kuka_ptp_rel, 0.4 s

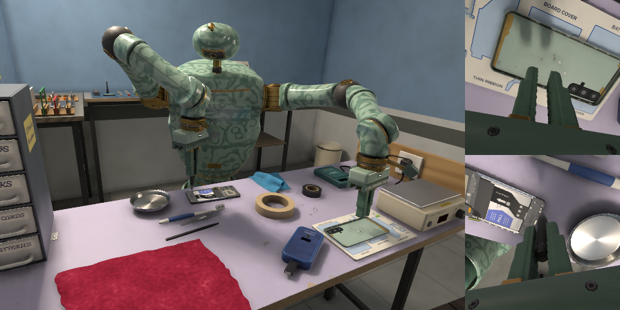R joints 147 13 -130 95 -73 75 165, 551 -73 106, 1 -1 -100, 81 -58 1, 11. L joints 126 40 -122 62 -97 88 23, 683 370 54, 7 2 -100, 53 -85 2, 12. Torso joints 140. Base. Camera 1282 -34 419, -94 9 -34, 8 100 5

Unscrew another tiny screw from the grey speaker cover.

R: PTP_REL {A1 -0.67, A2 -0.02, A3 -0.28, A4 0.38, A5 -0.40, A6 -0.99, A7 0.80}
R: GRIP(0.0)
